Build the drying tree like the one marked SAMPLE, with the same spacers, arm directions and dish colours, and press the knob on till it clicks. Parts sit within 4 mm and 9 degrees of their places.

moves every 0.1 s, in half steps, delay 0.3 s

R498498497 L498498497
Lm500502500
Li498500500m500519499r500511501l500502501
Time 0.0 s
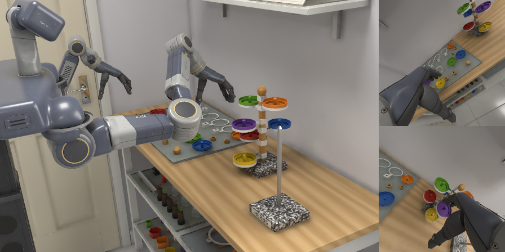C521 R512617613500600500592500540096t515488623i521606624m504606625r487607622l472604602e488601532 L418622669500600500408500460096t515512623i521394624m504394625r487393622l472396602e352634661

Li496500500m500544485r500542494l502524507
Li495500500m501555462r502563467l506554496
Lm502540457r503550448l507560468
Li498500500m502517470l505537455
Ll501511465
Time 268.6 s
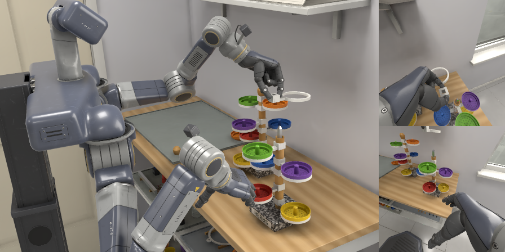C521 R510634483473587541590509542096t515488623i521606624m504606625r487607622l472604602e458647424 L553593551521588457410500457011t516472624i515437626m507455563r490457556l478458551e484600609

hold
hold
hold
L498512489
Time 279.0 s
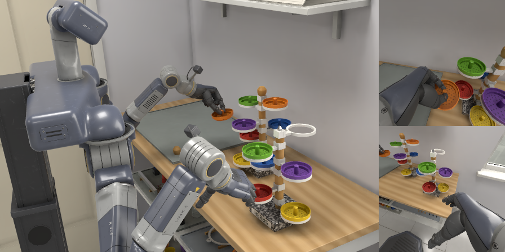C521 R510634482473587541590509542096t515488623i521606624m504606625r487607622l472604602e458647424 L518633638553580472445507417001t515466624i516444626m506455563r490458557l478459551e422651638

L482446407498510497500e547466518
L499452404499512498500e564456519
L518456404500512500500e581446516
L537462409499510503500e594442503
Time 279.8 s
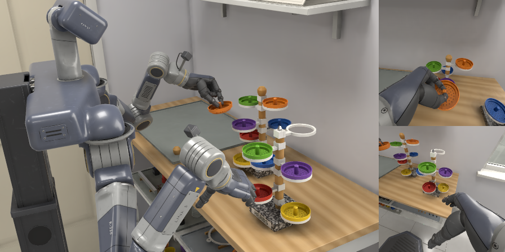C521 R511634482473587541590509542096t515488623i521606624m504606625r487607622l472604602e458647424 L520614599550578464434508425001t515466624i516444626m506455563r490458556l478458551e447634641

L575486427503510508500t504486495r500499500e574454456
L578486428504510507500e570450450
L578486428503510505500e562456445
L576486429503510505500e557456441
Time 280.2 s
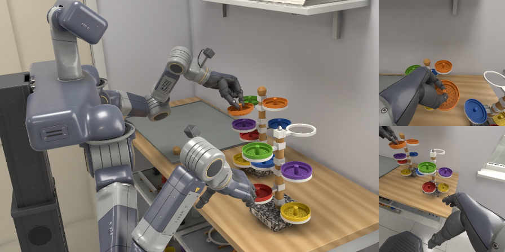C521 R511634482473587541590509542096t515488623i521606624m504606625r487607622l472604602e458647424 L537611583543582462428505431001t515466624i516444626m506455563r490458556l478458551e465623633

L576488429504508507500
L576486429504508507500
L574486430503510505500
L569488436503510505500
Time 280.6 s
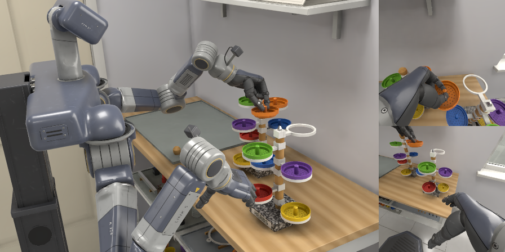C521 R511634482473587541590509542096t515488623i521606624m504606625r487607622l472604602e458647424 L554608566535585461423503436001t516465624i516444626m506455563r490457556l478458551e478613620

L561490446502508503500e527458434
L543492464501504502500t501487496i503515494
L523494481501502502500
L510498494
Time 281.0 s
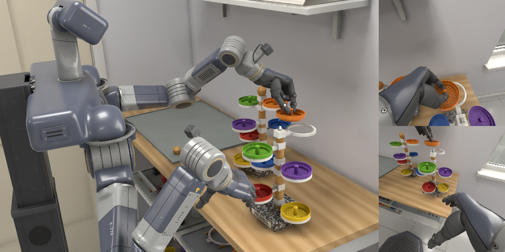C521 R511634482473587541590509542096t515488623i521606624m504606625r487607622l472604602e458647424 L569606552528588461419500442001t517465624i516444626m506455563r490457556l478458551e486603604

L502498499
hold
L498498501
hold
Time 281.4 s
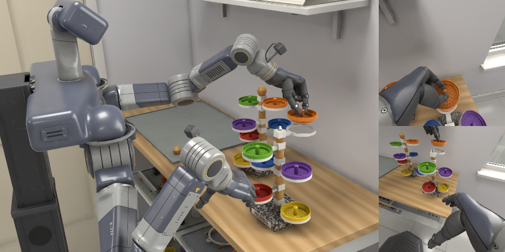C521 R511634482473587541590509542096t515488623i521606624m504606625r487607622l472604602e458647424 L573605549526588462418499442001t516466624i517444626m506455563r490457556l478458551e487601599

hold
hold
hold
L495498503
L494500506
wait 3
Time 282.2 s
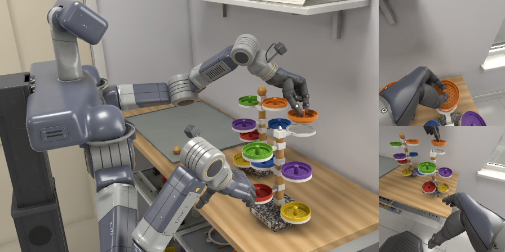C521 R511634482473587541590509542096t515488623i521606624m504606625r487607622l472604602e458647424 L573605549527588462418500442001t516466624i517444626m506455563r490457556l478458551e487601600

L497514502
L497528502t503486496
L498532504
L498528504
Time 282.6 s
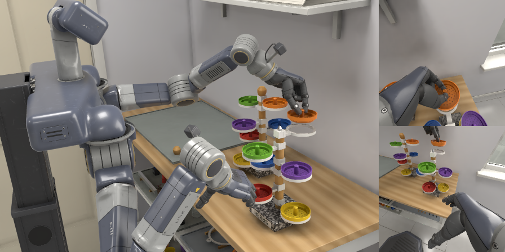C521 R511634482473587541590509542096t515488623i521606624m504606625r487607622l472604602e458647424 L573606549527588462418500442001t516466624i517444626m506455563r490457556l478458551e487602600

L497524502
L497518499
L497510499
hold
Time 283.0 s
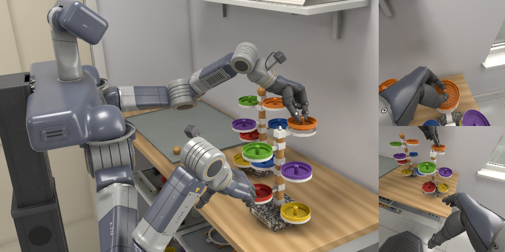C521 R511634482473587541590509542096t515488623i521606624m504606625r487607622l472604602e458647424 L573613549527588462418500442001t516466624i517445626m506455563r490457556l478458551e487606601

hold
Lt502489497i501510497
L499498503t500496499i500503499
L499496503t500501500i500499500
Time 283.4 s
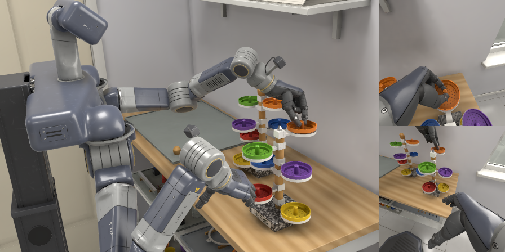C521 R510634482473587541590509542096t515488623i521606624m504606625r487607622l472604602e458647424 L573614549527588462418500442001t516466624i517445626m506455563r490457556l478458551e486607601

L498492504t500502500i500498500
L489472512500502500500t501503500i500497500
L473456524500504500500t501499500i500501500
L446476545500512500500t500503500i499495500m500500501e481508557
L424506564500522500500i499494500m500500502r500500503l500501504e464538586
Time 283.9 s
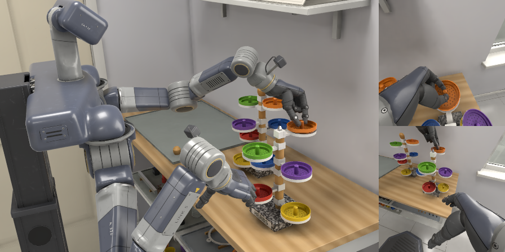C521 R511634482473587541590509542096t515488623i521606624m504606625r487607622l472604602e458647424 L573613550526588462418499443005t516469625i517443626m506455563r490457556l478458551e486606602

L415526572500526500500t499505500i499491500m500501507r500500504l500501503e449560593
L415532572500526500500t499500500i499496500m500501504r500504505l501502506e441562586
L415534567500526500500t499503500i499495500m500501507r500502505
L415536564498528501500t499502500m500500505r500500503l500500503
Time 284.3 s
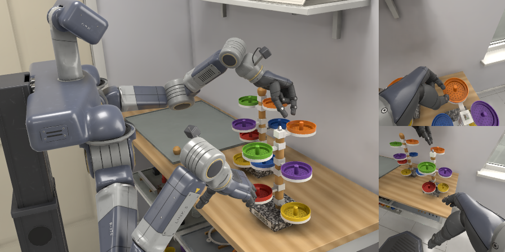C521 R510634482473587541590509542096t515488623i521606624m504606625r487607622l472604602e458647424 L561610560522588459412500452010t516471625i516438626m506455564r490457558l478459553e479613618

L415536567498528501500t500503500m500500505r500499503l500500502
L416536569501526502500t500502500i500498500r500500502
L416536569501526502500t500502500e418552542
L417536571500526500500t500502500i500498500r500501501e413552535
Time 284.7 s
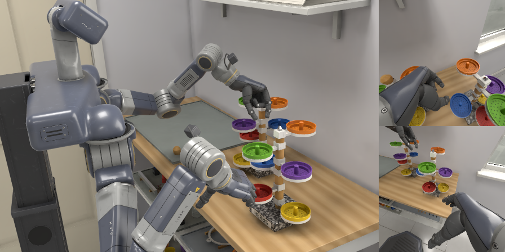C521 R511634482473587541590509542096t515488623i521606624m504606625r487607622l472604602e458647424 L542618574514588455405500470015t515474625i515432626m506457572r490459563l478460558e464627632

L419536571500524500500l500500501e413552523
L422538572499522503500t500502500
L429542575499518503500
L434544579500514500500t500502500i500498500
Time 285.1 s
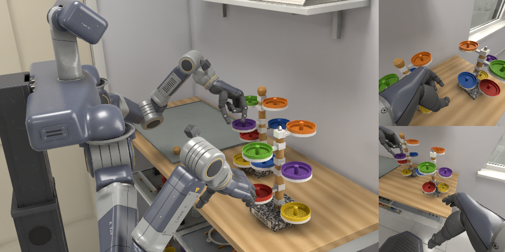C521 R510634482473587541590509542096t515488623i521606624m504606625r487607622l472604602e458647424 L524626589506588454401501488018t515476625i515430626m506456574r490460565l478461559e445638639

L437544581500512500500
L441546584500510500500t500502500e434530492
L445548586501506502500e438524491
L447550585501504502500t500502500i499499500e446522489
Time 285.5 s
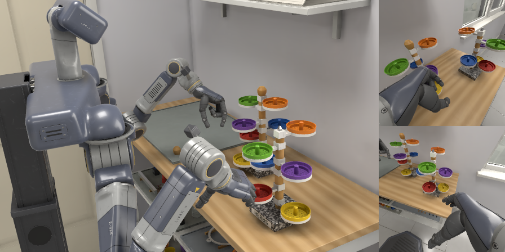C521 R510634482473587541590509542096t515488623i521606624m504606625r487607622l472604602e458647424 L509635606500588453400501500021t515478625i515428626m506456574r490460566l478461560e429649638

L448550587
L449550588500504500500i500498500
L451548587
L450548586503502501500t500501500
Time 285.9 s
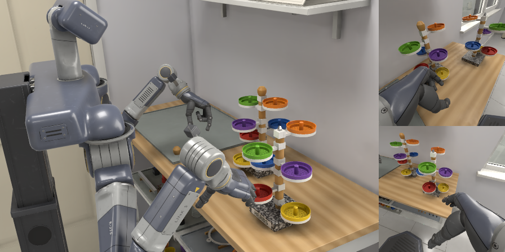C521 R510634482473587541590509542096t515488623i521606624m504606625r487607622l472604602e458647424 L497646625498588453400500505023t515480625i515427626m506456574r490460566l478461560e416654636

L450550586503502501500
L451550584t500502500i500499500e475488509
L454546581500504500500
L458540573
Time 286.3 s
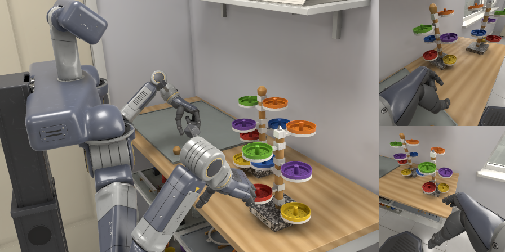C521 R510634482473587541590509542096t515488623i521606624m504606625r487607622l472604602e458647424 L486657644497588453400500507025t515481625i515425626m506456574r490460566l478461560e410655634

L469528552
L481516530
L490506514
L495502503
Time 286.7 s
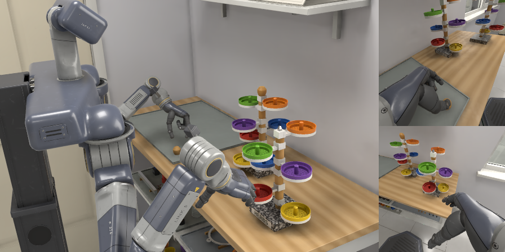C521 R510634482473587541590509542096t515488623i521606624m504606625r487607622l472604602e458647424 L477667661496588452400500508027t515482625i515424626m506456574r490460566l478461560e407652637

hold
hold
hold
hold
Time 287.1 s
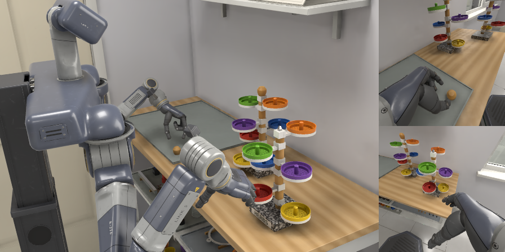C521 R510634482473587541590509542096t515488623i521606624m504606625r487607622l472604602e458647424 L475668664496588453400500508027t515482625i515424626m506456574r490460566l478461560e407651637

hold
L501498497
hold
L501500497
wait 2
L497512488
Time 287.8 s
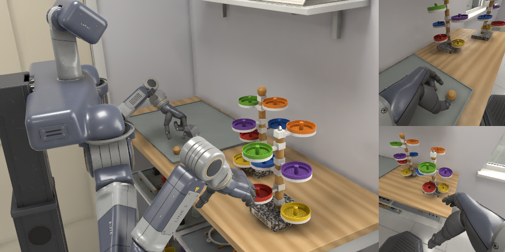C521 R510634482473587541590509542096t515488623i521606624m504606625r487607622l472604602e458647424 L476668663496588453400500508027t515482625i515424626m506456574r490460566l478461560e407651637

L495528477
L495536477502502499500
L496536482t501495500i500506500
L496534486t501494500i500507500
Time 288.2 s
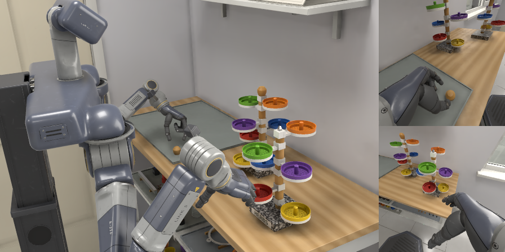C521 R510634482473587541590509542096t515488623i521606624m504606625r487607622l472604602e458647424 L476672661496588453400500509027t515482625i515424626m506456574r490460566l478461560e406654635

L497528492i500508499
L498514497t500495500i500508499
L499504498t500496500
Lt500497499i500503499
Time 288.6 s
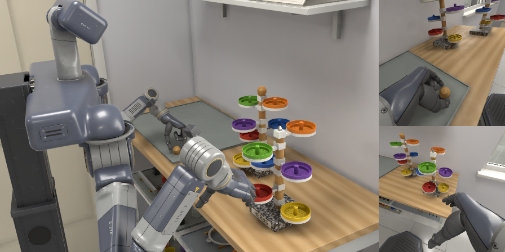C521 R510634482473587541590509542096t515488623i521606624m504606625r487607622l472604602e458647424 L475679658496588453400500509019t515477625i515431626m506456574r490460566l478461560e406658631

Lt500493498i501506498m500500498r500500499l501500498
Lt500489497i501510497m500500497r500500497
L497496499t500489497m500500497l501500497
L497472499t500489498i501511498m500500497r500500497
L501444494m500500497r500500497l501500497e497484518
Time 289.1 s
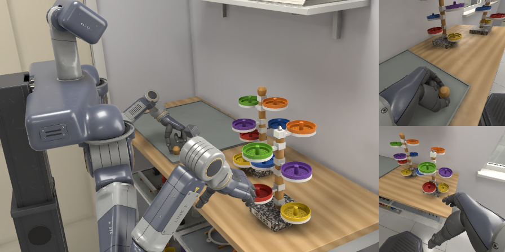C521 R510634482473587541590509542096t515488623i521606624m504606625r487607622l472604602e458647424 L475680658496588453400500509016t515476624i515433625m507456573r490460565l479461559e406658630

L517426475m500500497r500500497e503484520
L534422453m500500497r500500497l500500498e514488515
L547428435m500500497r500499497l500500498e522494510
L553436427e529496508
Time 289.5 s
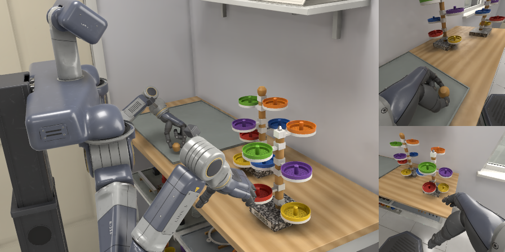C521 R510634482473587541590509542096t515488623i521606624m504606625r487607622l472604602e458647424 L476672657496588454400500509016t515476624i515434625m507456569r490460561l479461556e406656633

L557440425m500500497r500499498l500499498e534494509
L557442425500498500500e536488513
L557442425
L556442423m500499499r499499499l500499499
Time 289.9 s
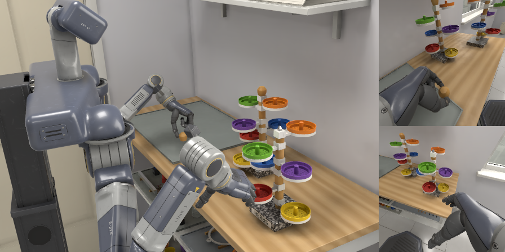C521 R510634482473587541590509542096t515488623i521606624m504606625r487607622l472604602e458647424 L487657643496589454400500509016t515476624i515434626m507456566r490459558l479461553e412654635

L557440425
L557440425
L557442425r500498499l500499499e561462519
L557442425e563458515
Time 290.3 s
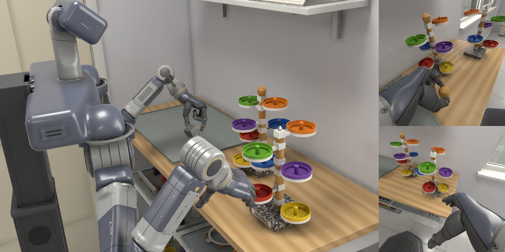C521 R510634482473587541590509542096t515488623i521606624m504606625r487607622l472604602e458647424 L499644627496589454400500509016t515476624i515434626m507456563r490459557l478459552e422650639

L556440423e569454509
L554440424e573450504
L555442426e574448498
L558442426e575446491
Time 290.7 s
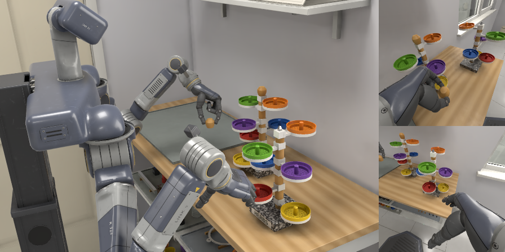C521 R510634482473587541590509542096t515488623i521606624m504606625r487607622l472604602e458647424 L513631610496589454400500509016t515476624i515434626m507455563r490457556l478458551e436640642

L557440425e575442484
L554442424e575440477
L554444424e573442469
L555446421499498498500e571444458
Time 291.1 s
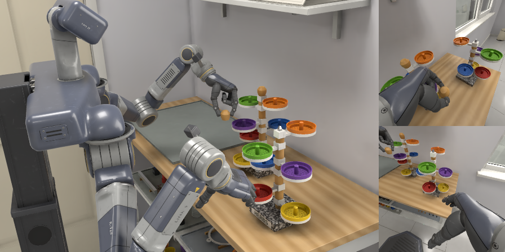C521 R511634482473587541590509542096t515488623i521606624m504606625r487607622l472604602e458647424 L525619594496589454400500509016t515476624i515434626m507455563r490457556l478458551e453627641

L554454417e565446453
L553464411e561452446
L549474408e554458443
L546484403e547466440
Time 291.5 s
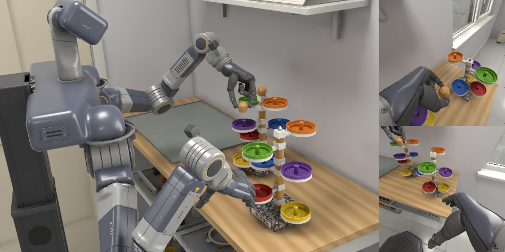C521 R511634482473587541590509542096t515488623i521606624m504606625r487607622l472604602e458647424 L538607576496589454400500508016t515476624i515434626m507455563r490457556l478458551e468615632

L543496403499500498500
L538504406
L529506425
L518506449
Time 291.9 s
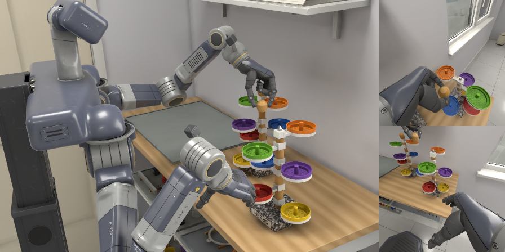C521 R511634482473587541590509542096t515488623i521606624m504606625r487607622l472604602e458647424 L549602555496588454400500508016t515476624i515434626m507455563r490457556l478458551e480607619

L506504475500500500500
L500500493
hold
L497498502499500498500
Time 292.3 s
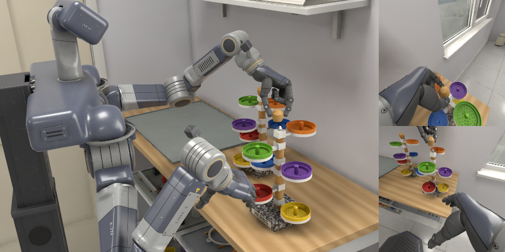C521 R511634482473587541590509542096t515488623i521606624m504606625r487607622l472604602e458647424 L556604540496588454400500509016t515476624i515434626m507455563r490457556l478458551e484605610

hold
hold
hold
hold
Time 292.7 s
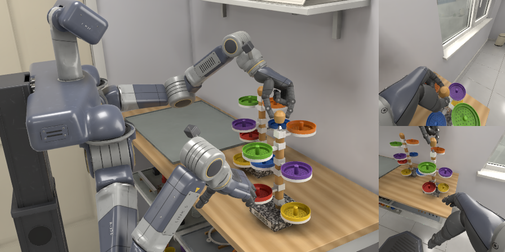C521 R511634482473587541590509542096t515488623i521606624m504606625r487607622l472604602e458647424 L556604540496588453400500509016t515476624i515434626m507455563r490457556l478458551e484605609

L493500504
hold
hold
hold
L500512500t500488497i502511496
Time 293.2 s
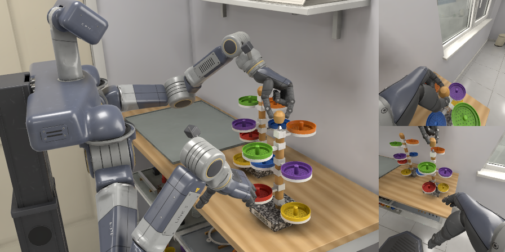C521 R511634482473587541590509542096t515488623i521606624m504606625r487607622l472604602e458647424 L555604540496588453400500509016t515476624i515434626m507455563r490457556l478458551e484606610

L503528501i502512496
L500532500e495516508
L498526501
L497514502t500487497
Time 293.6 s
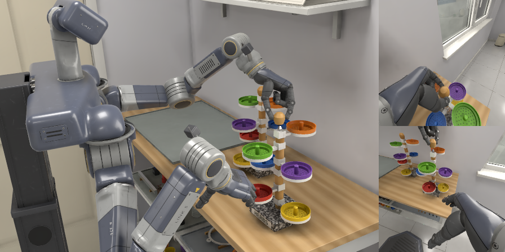C521 R511634482473587541590509542096t515488623i521606624m504606625r487607622l472604602e458647424 L556607540496588453400500509016t515476624i515434625m507455563r490457556l478458551e484608610

hold
hold
hold
hold
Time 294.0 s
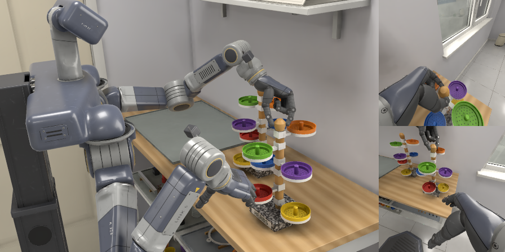C521 R510634482473587541590508542096t515488623i521606624m504606625r487607622l472604602e458647424 L556610540496588453400500509016t515476624i515434625m507455563r490457556l478458551e483609611

Lt500491498i501509498
L497502502t500497500i500503500
L497500502t500501500i500499500
L498496501503500501500t500502500i500498500
L498486501507500500500t500503500i500497500
L496476500511500498500t500497500i500501500m499501511r500503510l501503509
L494472499512500497500t500491499i501508499m499501510r500503509l501503508
L494474499513500499500t501485497i502513497m500500504r500501504l501501503
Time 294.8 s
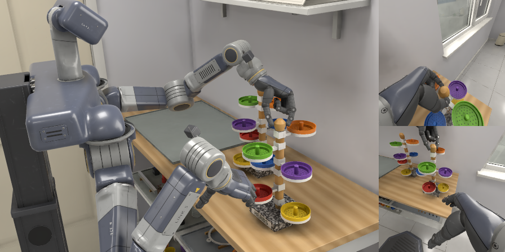C521 R511634482473587541590509542096t515488623i521606624m504606625r487607622l472604602e458647424 L556610540496589455400500509020t515478624i515432625m507455563r490457556l478458551e484607610

L496478500513500499500t500496500i500503500m500500503r500500503l500500502
L498482501513500499500t500500501i500500501
L497490499512500500500t499502502
L496496500512500500500t500498501i500502501
